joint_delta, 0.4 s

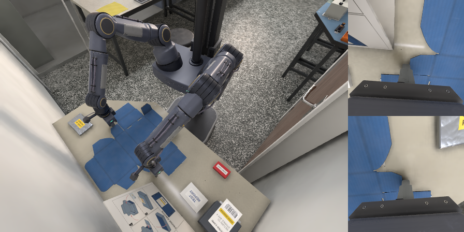R joints 2 56 -5 82 -24 44 28, 552 -230 14, 0 0 -100, -26 -96 0, 0. L joints -5 73 4 51 -28 61 6, 643 116 14, 0 1 -100, -26 -97 -1, 0. Torso joints 517. Base. Camera 767 327 839, -45 -29 -85, -51 86 -3

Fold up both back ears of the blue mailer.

R497467521501520529489500 L500470533511501526505501 T501 B500500500
